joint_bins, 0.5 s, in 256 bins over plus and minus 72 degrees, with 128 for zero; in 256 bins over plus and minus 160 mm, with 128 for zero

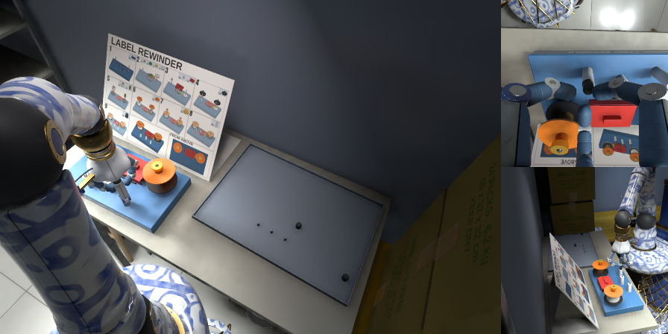R joints -25 8 1 125 0 47 -14, 373 150 100, 1 0 -100, 76 65 1, 23, tips 0 -20 133, 17 9 133, -16 9 132. Torso joints 505. Camera -12 -192 756, 61 5 -79, 12 -99 4

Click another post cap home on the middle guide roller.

145 113 115 141 128 130 98 47 128 128 128 128 128 128 128 128 128 128
